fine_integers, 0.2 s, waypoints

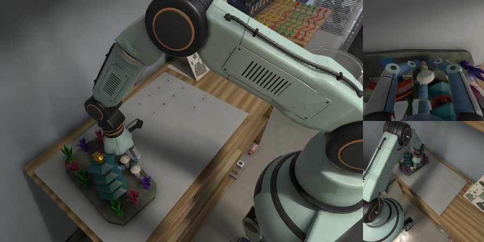R 492 194 807, -14 4 -99, -82 56 14, 18, tips 0 -16 146, 16 9 147, -15 9 146. Base. Camera 77 422 1516, 41 -52 -75, -79 -61 0
49236,19393,80668,14198,-26783,-1627,1826,0,-1627,14603,1573,916,14664,-1455,863,14638,0,0,0

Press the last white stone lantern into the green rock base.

49306,19379,80685,14217,-26827,-1649,4272,0,-3429,14624,2373,1316,14664,-2355,1363,14638,-47,-78,-7
